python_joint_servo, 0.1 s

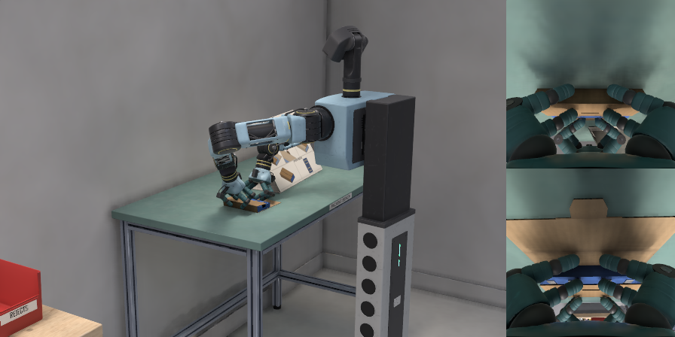R joints 67 16 -93 88 -102 57 68, 417 91 865, -3 42 -91, -100 -6 0, 21, tips 19 -20 107, 19 18 107, -19 17 106, -19 -18 106. L joints 88 64 -116 112 -83 45 44, 411 178 875, 4 -43 -90, 100 7 1, 37, tips 19 27 111, 19 -27 111, -19 -25 109, -19 25 110. Torso joints 739. Base. Camera -1289 2094 1684, 63 -74 -25, -76 -65 -1
right.servo_j([1.177, 0.277, -1.617, 1.542, -1.783, 1.001, 1.180])
right.gripper.move(0.021)
right.move_thumb(0.019, -0.020, 0.107)
right.move_index(0.019, 0.018, 0.107)
right.move_middle(-0.019, 0.017, 0.106)
right.move_ring(-0.019, -0.018, 0.106)
left.servo_j([1.528, 1.109, -2.023, 1.962, -1.447, 0.777, 0.776])
left.gripper.move(0.037)
left.move_thumb(0.019, 0.027, 0.111)
left.move_index(0.019, -0.027, 0.111)
left.move_middle(-0.019, -0.025, 0.109)
left.move_ring(-0.019, 0.025, 0.110)
torso.move(0.739)
base.move(0.000, 0.000, 0.000)

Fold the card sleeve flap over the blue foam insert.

right.servo_j([1.249, 0.232, -1.629, 1.537, -1.769, 1.130, 1.232])
right.gripper.move(0.000)
right.move_thumb(0.019, -0.008, 0.100)
right.move_index(0.019, 0.001, 0.095)
right.move_middle(-0.019, 0.001, 0.095)
right.move_ring(-0.019, -0.001, 0.096)
left.servo_j([1.518, 1.093, -2.031, 1.946, -1.457, 0.770, 0.783])
left.move_thumb(0.019, 0.026, 0.111)
left.move_index(0.019, -0.027, 0.112)
left.move_middle(-0.019, -0.030, 0.115)
left.move_ring(-0.019, 0.030, 0.114)
torso.move(0.738)
